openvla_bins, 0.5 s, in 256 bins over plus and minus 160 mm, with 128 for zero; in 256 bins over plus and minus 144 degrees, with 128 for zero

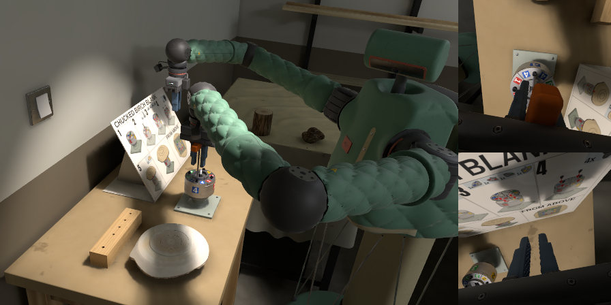R -199 -172 1406, -9 89 45, 24 -42 87, 14. L -95 29 1154, -10 89 45, -94 -24 26, 19. Camera 739, 10 -89 -45

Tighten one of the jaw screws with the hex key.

128 128 128 128 128 128 32 126 139 133 128 130 129 0
